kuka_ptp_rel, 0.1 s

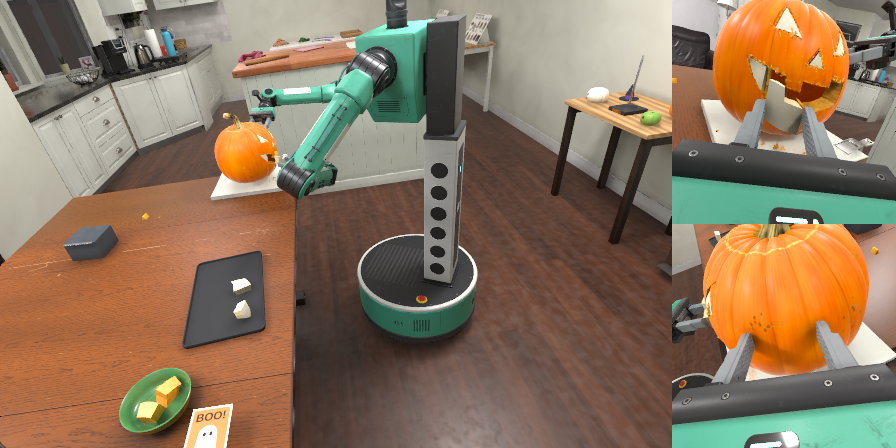R joints 60 9 -53 55 109 -71 -74, 704 82 973, -16 89 -42, 98 17 -1, 70. L joints 31 50 -91 116 -73 -82 -64, 497 210 885, 98 -2 19, -3 -100 4, 41. Torso joints 672. Base. Camera -405 1410 1489, 42 -73 -54, -89 -43 -12

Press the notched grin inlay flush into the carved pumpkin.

L: PTP_REL {A1 0.03, A2 -0.05, A3 0.06, A4 -0.06, A5 0.06, A6 0.07, A7 -0.02}
L: GRIP(38.4)
